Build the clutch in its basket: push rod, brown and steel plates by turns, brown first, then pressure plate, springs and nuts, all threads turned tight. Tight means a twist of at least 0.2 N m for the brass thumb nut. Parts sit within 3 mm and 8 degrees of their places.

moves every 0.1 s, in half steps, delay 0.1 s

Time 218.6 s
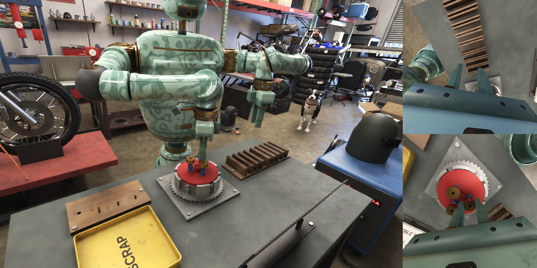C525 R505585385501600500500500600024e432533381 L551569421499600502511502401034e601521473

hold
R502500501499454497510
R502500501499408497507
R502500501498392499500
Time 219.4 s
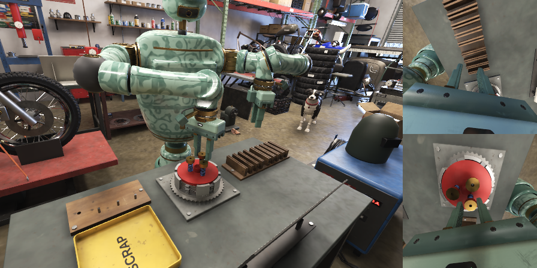C525 R505585385501600499413501550031e432526381 L551569421499600502511502401034e601521473

R498498499498390499500
R500500500498392499500
R499500502497392501500
R499498502497390501500
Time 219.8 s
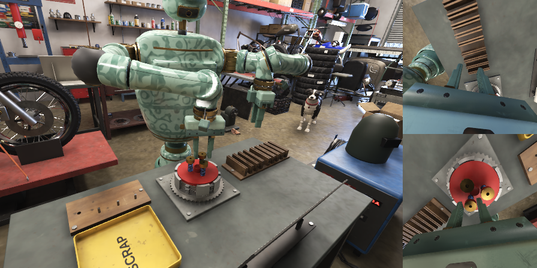C525 R505585385502600500405501470031e432522381 L551569421499600502511502401034e601521473

R499498502500390500500
R500498500500392500500
R500500500498390499500
R500498500497390501500
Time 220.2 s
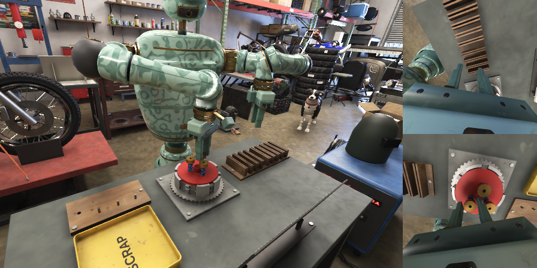C525 R505585385502600500457500410031e433517381 L551569421499600502511502401034e601521473

R499498502497392501500
R499498502500392500500
R499500502500392500500
R500500500497390501500
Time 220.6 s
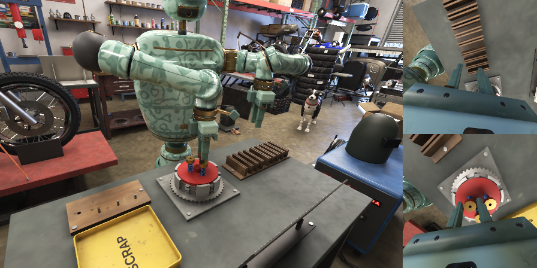C525 R505585386502600500537499407031e433513382 L551569421499600502511502401034e601521473

R500498500497390501500
R500498500500390500500
R499498502500392500500
R499500502497392501500
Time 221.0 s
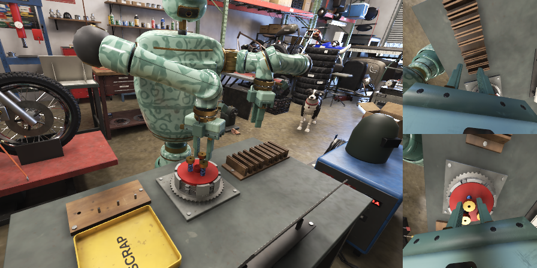C525 R505585385502600500593498464031e434510382 L551569421499600502511502401034e601521473

R499500502497390501500
R500498500499390502500
R500498500500392500500
R498500499500392500500
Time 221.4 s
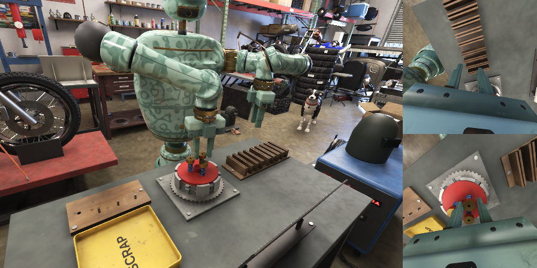C525 R505585385502600499590499544031e435508383 L551569421499600502511502401034e601521473

R497500501497398501500
R499498502497438501500
R499498502500484500469
R500498500500542500500
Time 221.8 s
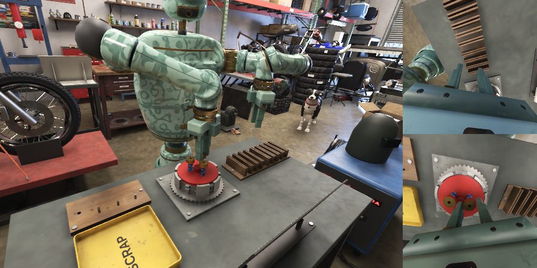C525 R505585385502600499551500586029e435506383 L551569421499600502511502401034e601521473

R499500502502588501500
R501500503503606499500
R501500503501610498500
R501500503501610498500
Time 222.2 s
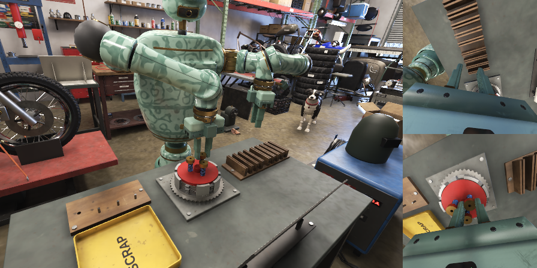C525 R505585385501600499592499540024e435508383 L551569421499600502511502401034e601521473

R501500503501610498500
R501500503501608498500
R504500502502608496500
R504500502502608496500
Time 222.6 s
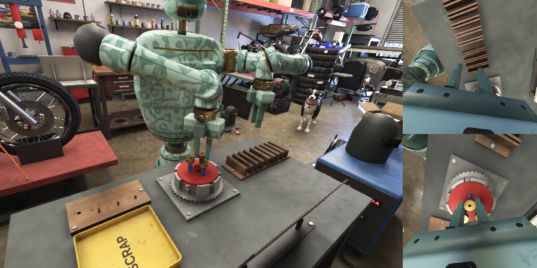C525 R504585385501600499591499459024e435510382 L551569421499600502511502401034e601521473

R504500502502608496500e492526494
R504500502502608496500
R504500502502608496500
R504500502502608496500
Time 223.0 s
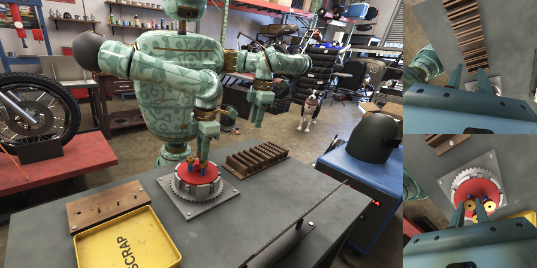C525 R504585385501600499532499405024e433514382 L551569421499600502511502401034e601521473

R504500500502608496500
R504500500501610498500
R504500500501610498500
R504500500501610498500
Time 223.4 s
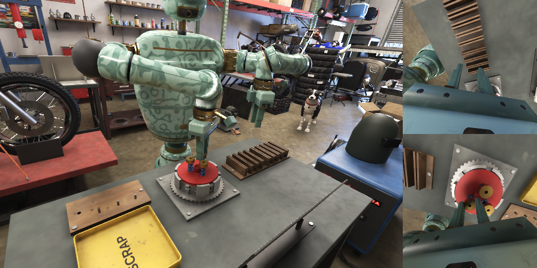C525 R504585386501600499453500412024e433517381 L550569421499600502511502401034e601521473

R504500500502608496500
R504500500502608496500
R503500499502608496500
R503500499502608496500
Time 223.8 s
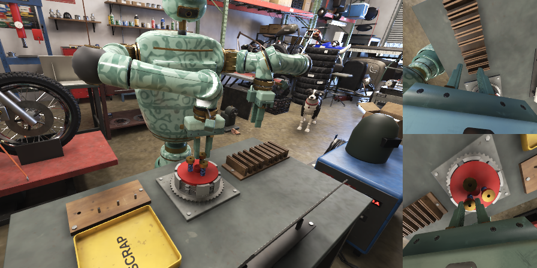C525 R505585386501600499403500475024e432521381 L551569421499600502511502401034e601521473

R503500499501610498500
R503500499501610498500
R503500499501608498500
R503500499501608498500
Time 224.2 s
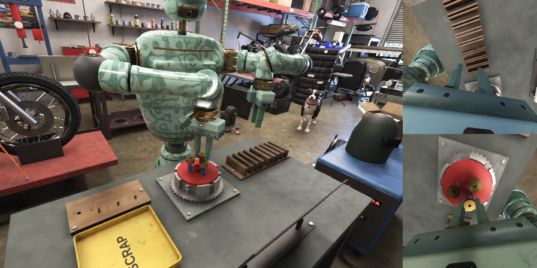C525 R505585386501600499416501554024e432526381 L551569421499600502511502401034e601521473

R501500498502608496500
R501500498502610496500
R501500498501602498500
R500500500501564498500
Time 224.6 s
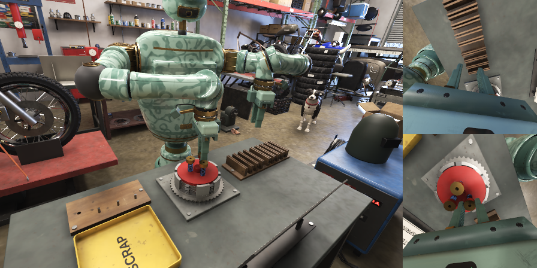C525 R505585386501600500481501598024e431531381 L551569421499600502511502401034e601521473

hold
hold
R500500500500500500500
hold
R500500500500492500510
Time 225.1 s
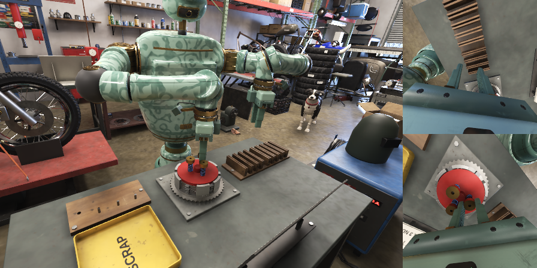C525 R505585385501600500500500600024e431533381 L551569421499600502511502401034e601521473

R500500500500454500507
R498500499498414499500
R497498501497396501500
R499498502499392502500
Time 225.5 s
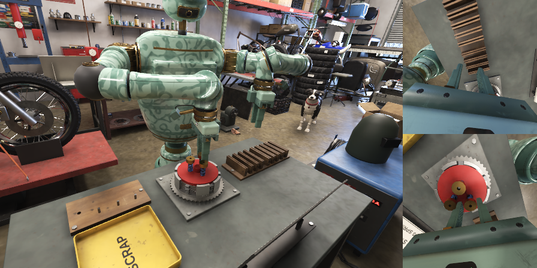C525 R505586385502600499458501591031e431531381 L551569421499600502511502401034e601521473

R500498500499392502500
R500498500498392499500
R499498502498390499500
R499498502499390502500
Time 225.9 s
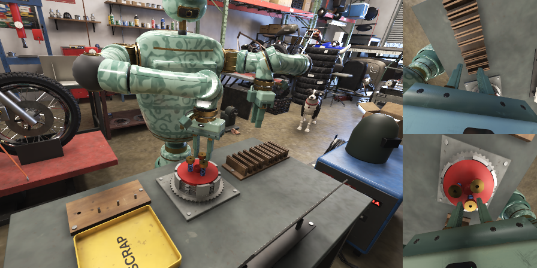C525 R505586385502600499405502531031e432525380 L551569421499600502511502401034e601521473

R499500502499392502500
R500500500500392500500
R500498500500390500500
R499498502498392499500
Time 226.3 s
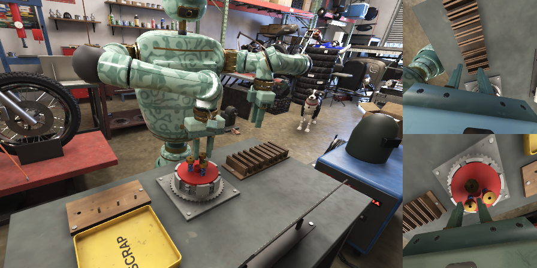C525 R505586385501600499413501451031e432520381 L551569421499600502511502401034e601521473

R499498502498392499500
R499498502499392502500
R500498500499392502500
R500500500500392500500
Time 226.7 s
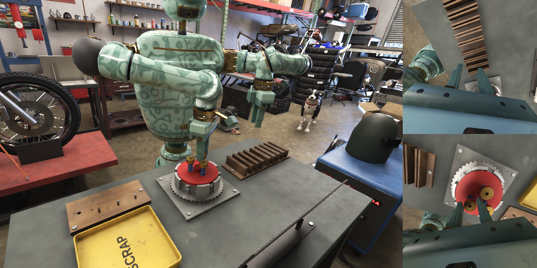C525 R505585385501600499477499403031e433516381 L551569421499600502511502401034e601521473

R500498500500392500500
R499498502498392499500
R499498502498390499500
R497500501499390502500
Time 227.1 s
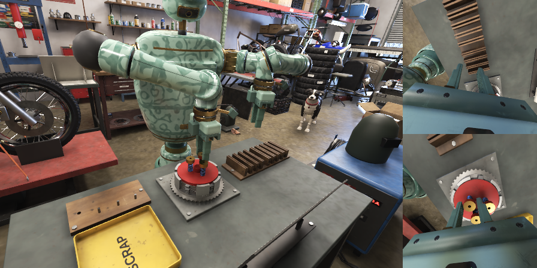C525 R505585385502600499555498417031e433513382 L551569421499600502511502401034e601521473

R500500500499392502500
R500498500500392500500
R500498500498392499500
R499500502497390501500
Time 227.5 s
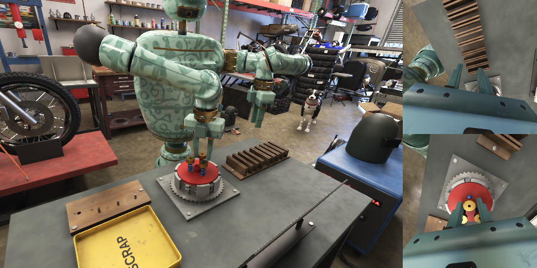C525 R505585385502600500599498484031e434510382 L551569421499600502511502401034e601521473

R499500502499390502500
R500498500499392502500
R500498500500392500500
R499498502500398500500
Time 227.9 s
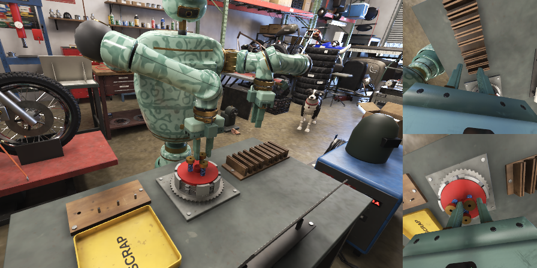C525 R505586385501600499579500562031e435508383 L551569421499600502511502401034e601521473

R499498502500438500500
R499500502498484499469
R500500500500542500500
R500500500502588501500
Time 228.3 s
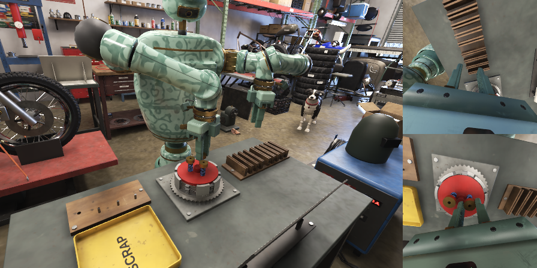C525 R505585385502600499555500584026e435507383 L551569421499600502511502401034e601521473

R500500500500606500500
R499500502501608498500
R499500502501610498500
R499500502503610499500
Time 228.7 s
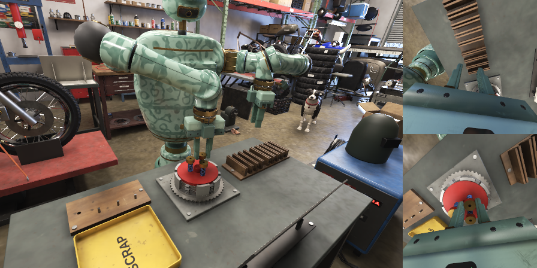C525 R505586385501600499598499520025e435508383 L551569421499600502511502401034e601521473

R501500503503608499500
R502500501501608498500
R502500501501610498500
R502500501501610498500
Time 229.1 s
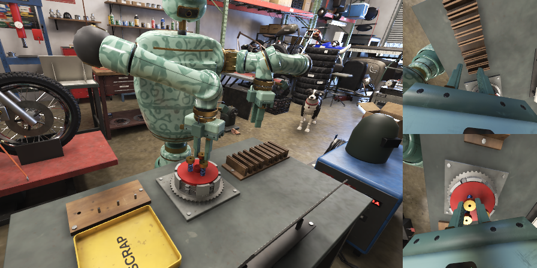C525 R504586385501600499581499442025e434510382 L551569421499600502511502401034e601521473

R502500501501608498500
R502500501499608497500
R502500501499608497500
R503500499501608498500
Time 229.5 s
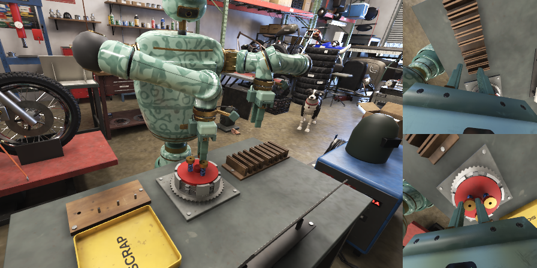C525 R504586385501600499512499401025e433513382 L551569421499600502511502401034e601521473

R503500499501610498500
R500500500500610500500
R500500500501608498500
R500500500501608498500
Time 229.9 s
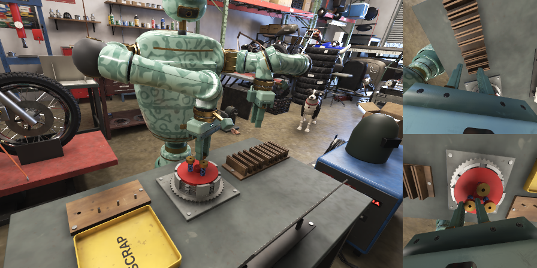C525 R505586385501600499436500423024e433517381 L551569421499600502511502401034e601521473

R500500500501610498500
R500500500501610498500
R502500501501608498500e496530498
R502500501501610498500
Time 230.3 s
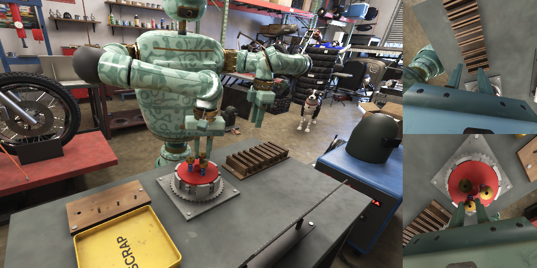C525 R505586385500600499400500495024e432521381 L551569421499600502511502401034e601521473

R502500501502610496500
R502500501502608496500
R502500501501608498500
R502500501499608497500
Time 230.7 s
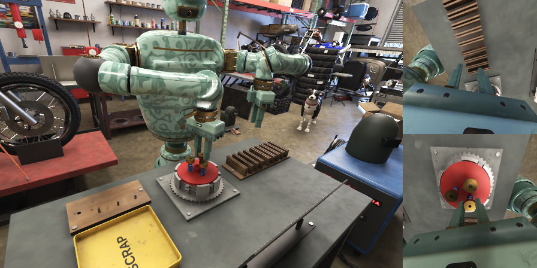C525 R505586385500600499429501570024e432527381 L551569421499600502511502401034e601521473

R502500501499608497500
R502500501499602497500
R502500501499564497500
R503500499499522497500
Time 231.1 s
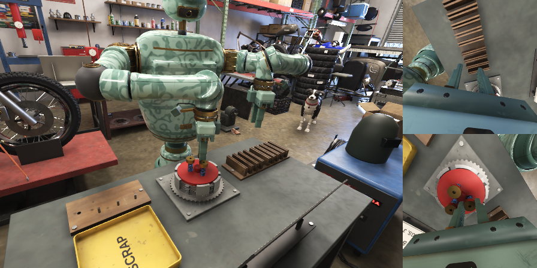C525 R504586385500600499499501600024e432532381 L551569421499600502511502401034e601521473

hold
hold
R500500500500500500500
hold
hold
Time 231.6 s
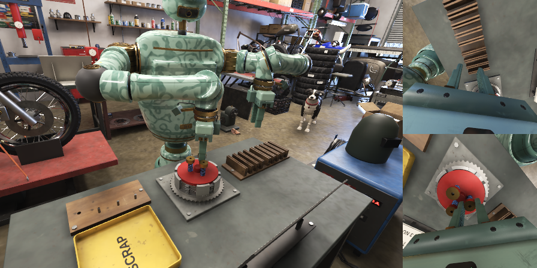C525 R504586385500600499501501600024e432533381 L551569421499600502511502401034e601521473

hold
R500500500500500500500
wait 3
R502500501499452497510
R503500499499406497507
R500498500500392500500
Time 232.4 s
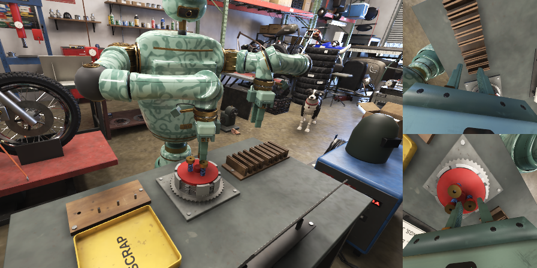C525 R505586385501600499477501597034e431532381 L551569421499600502511502401034e601521473

R499498502499392502500
R499498502497392501500
R500498500500392500500
R500498500500390500500
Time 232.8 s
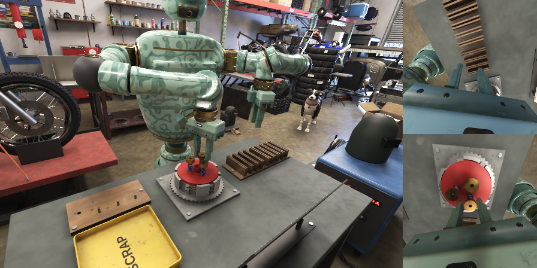C525 R505586385501600499414502550031e432526380 L551569421499600502511502401034e601521473

R499498502500390500500
R499500502497392501500
R500500500497392501500
R500498500500392500500
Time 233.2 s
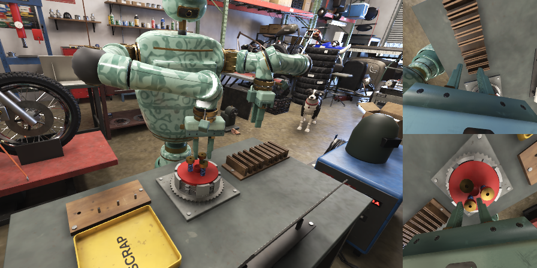C525 R505586385501600499404501471031e432521381 L551569421499600502511502401034e601521473

R499498502500390500500
R499498502498390499500
R499498502497392501500
R500498500499392502500
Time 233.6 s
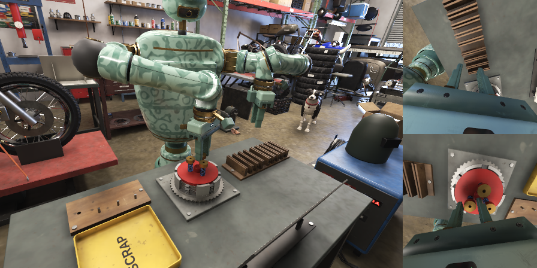C525 R505586385502600499457500410031e433517381 L551569421499600502511502401034e601521473

R500500500499390502500
R500500500500392500500
R497500501500392500500
R499498502498390499500
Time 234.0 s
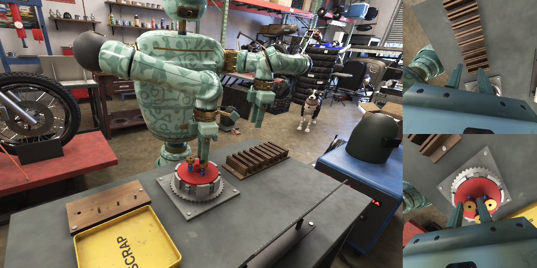C525 R505586385501600499536499407031e434514382 L551569421499600502511502401034e601521473

R499498502499390502500
R500498500499390502500
R500498500500392500500
R499500502500392500500
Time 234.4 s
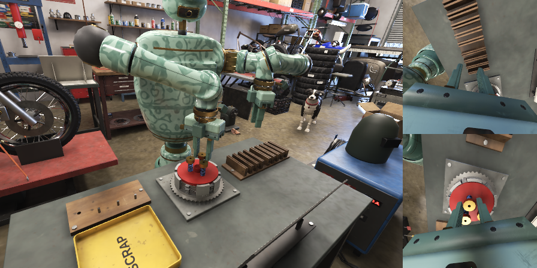C525 R505586385501600499593499464031e434510382 L551569421499600502511502401034e601521473

R499500502499392502500
R500498500497392501500
R500498500498390499500
R497500501500390500500
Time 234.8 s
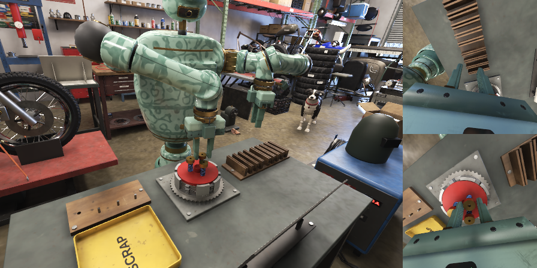C525 R505586385501600499590499543031e435508383 L551569421499600502511502401034e601521473

R499498502499398502500
R500498500499436502500
R500500500500484500469
R499500502500540500500
